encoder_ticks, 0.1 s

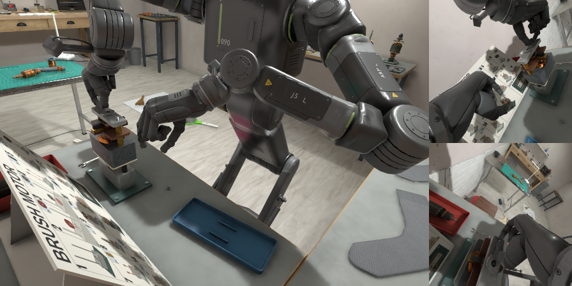R joints 107 13 -116 90 99 -104 167, 443 -120 1022, 0 0 -100, -10 -100 0, 0, tips 17 35 106, 19 55 109, 7 45 63, -10 42 56, -22 42 51. L joints 46 50 -52 128 40 -59 34, 438 104 1017, 25 -18 -95, -78 55 -31, 15, tips 15 -26 124, 15 -68 125, 7 -44 74, -10 -40 66, -21 -39 60. Torso joints 359. Base. Camera 694 490 1303, -64 -56 -52, -69 72 6
3265,2190,726,3075,3172,861,3945,0,17,35,106,19,55,109,7,45,63,-10,42,56,-22,42,51,2567,2621,1452,3508,2500,1377,2438,15,15,-26,124,15,-68,125,7,-44,74,-10,-40,66,-21,-39,60,359,0,0,2048

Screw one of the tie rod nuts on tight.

3262,2187,727,3069,3178,859,3956,0,18,42,102,20,46,104,7,45,63,-10,42,56,-22,42,51,2567,2622,1452,3508,2500,1378,2438,15,15,-26,124,15,-67,125,7,-44,74,-10,-40,66,-21,-39,59,359,0,0,2048
